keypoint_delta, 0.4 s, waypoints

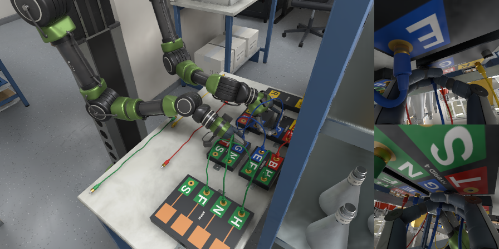R 151 651 589, 71 71 6, -33 26 91, 0, tips 0 -4 127, 12 -2 127, -12 14 131. L 276 652 637, 51 71 -49, 83 -27 49, 0, tips 0 3 126, 12 1 127, -12 -14 132. Base. Camera 689, -5 69 73, 100 7 0

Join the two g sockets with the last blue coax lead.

R498524500497504501497503501t500517487i500491494m500479488 L499524502498502502498502502t500483486i500508494m500521487 B500500500
